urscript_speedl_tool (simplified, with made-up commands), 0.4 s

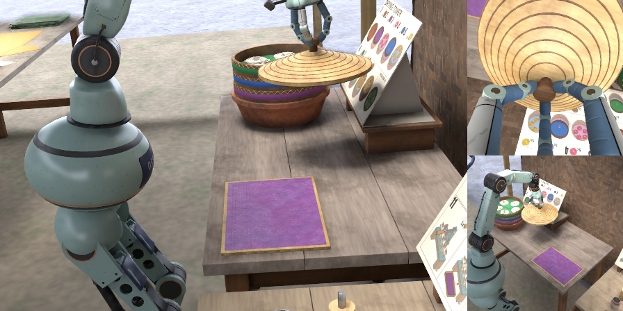R 173 370 1627, 17 98 -7, 33 1 95, 25, tips 0 -21 144, 17 11 144, -18 10 144. Base. Camera 690, -3 38 92, 100 8 0

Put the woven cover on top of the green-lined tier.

speedl(in_tool([0.127, 0.206, -0.033, 0.00, 0.01, 0.00]), a=5)
rq_move(237)
set_thumb([0.000, 0.000, 0.000])
set_index([0.000, 0.000, 0.000])
set_middle([0.000, 0.000, 0.000])
set_base([0.000, 0.000, 0.000])
